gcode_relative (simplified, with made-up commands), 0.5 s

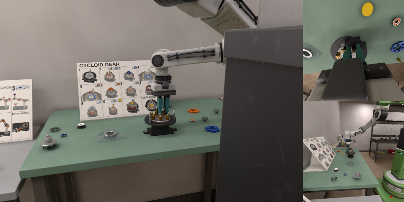R 695 -77 80, 0 0 -100, 0 -100 0, 17. Base. Camera -188 187 389, 94 -22 -28, -24 -97 -1

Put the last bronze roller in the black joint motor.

G91 G1 X-4.8 Y-6.8 Z53.4 A0.0 B0.0 C0.0 S31.8
